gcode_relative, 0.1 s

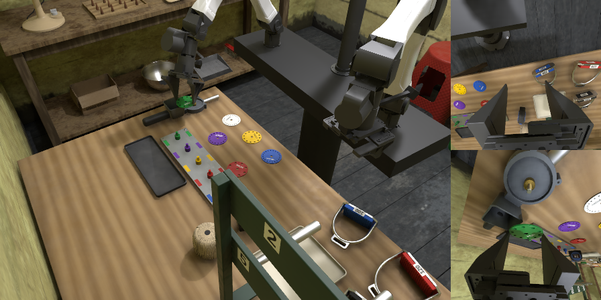R 517 -161 81, 43 36 -83, -64 77 0, 64. L 289 414 210, -4 -1 -100, 5 100 -2, 75. Camera 901 828 823, -35 -64 -68, -87 50 -3

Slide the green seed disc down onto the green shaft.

T1 G91 G1 X4.7 Y4.4 Z-0.6 A-0.4 B-0.1 C-4.0 S53.7
